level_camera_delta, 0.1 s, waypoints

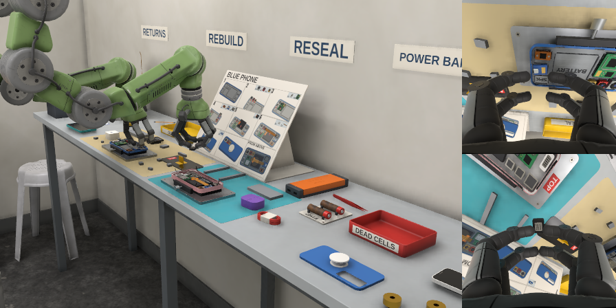R -105 402 1447, 4 99 14, -97 0 26, 11, tips 18 -13 131, 18 14 131, -18 7 129, -18 -8 129. L -295 450 1630, 21 98 7, -58 6 81, 24, tips 18 20 131, 18 -20 130, -18 -19 130, -18 19 130. Base. Camera 485, 0 28 96, 100 0 0

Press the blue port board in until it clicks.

R500500500500500500489t500505497i498495497m500500499r500500500 L501497501499501495489t500494500i500505500m500505500r500495500 B500500500
